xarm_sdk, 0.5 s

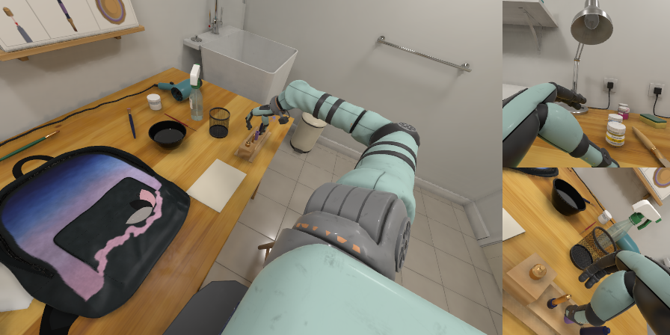R 399 -581 96, 0 0 -100, 98 18 0, 35, tips 13 15 104, 20 63 105, 5 63 105. L 341 449 119, 74 -52 -43, -67 -62 -41, 81, tips 13 10 103, 18 -89 104, 3 -89 105. Base. Head -55 43. Camera 150 -68 532, 26 -60 -76, -80 -57 18
right.set_servo_cartesian([398.8, -581.2, 96.3, -179.9, 0.3, 100.2])
right.set_gripper_position(373)
right.move_thumb(12.8, 14.9, 104.2)
right.move_index(19.6, 62.9, 105.3)
right.move_middle(5.4, 63.0, 105.3)
left.set_servo_cartesian([341.1, 448.9, 119.2, -136.6, -53.5, -84.8])
left.set_gripper_position(850)
left.move_thumb(12.7, 10.3, 103.3)
left.move_index(17.8, -89.0, 104.3)
left.move_middle(3.4, -89.5, 105.3)
base.move(0.0, 0.0, 0.0)
head.move(-55.0, 42.9)

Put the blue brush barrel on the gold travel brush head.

right.set_servo_cartesian([399.2, -577.9, 30.0, -179.9, 0.2, 100.1])
right.set_gripper_position(239)
right.move_thumb(12.9, 20.2, 104.2)
right.move_index(19.6, 57.6, 105.3)
right.move_middle(5.4, 57.5, 105.3)
left.set_servo_cartesian([341.4, 448.7, 119.1, -136.5, -53.5, -84.8])
base.move(0.1, 0.0, 0.0)
